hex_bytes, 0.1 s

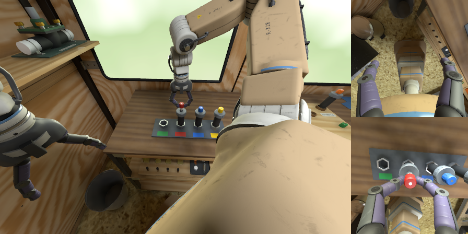R 30 374 454, 5 100 7, 100 -4 -1, 17, tips 0 -16 145, 0 17 145. L -253 289 115, 0 100 0, 62 0 79, 126, tips 0 75 146, 0 -74 147. Base. Head -52 45. Camera 542, 0 71 70, 100 0 0

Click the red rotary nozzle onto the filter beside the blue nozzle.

7FB7FF83280A801802FCA800800800800800800800800800800800800000800800800800800800800800800800800
